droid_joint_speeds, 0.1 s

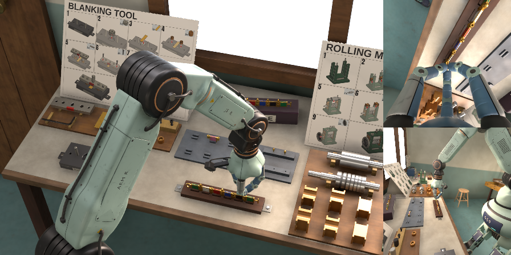R joints 37 30 107 9 37 -36, 364 -288 866, 0 1 -100, 99 -14 0, 1, tips 0 -8 146, 8 5 146, -7 4 146. Torso joints 255. Camera -641 -396 2171, 67 16 -73, 18 -98 -5

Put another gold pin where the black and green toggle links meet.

[-0.01, 0.04, 0.01, 0.01, -0.05, -0.01, 1.00, 0.000, 0.000, 0.000, 0.000, 0.000, 0.000, 0.000, 0.000, 0.000, 0.000]
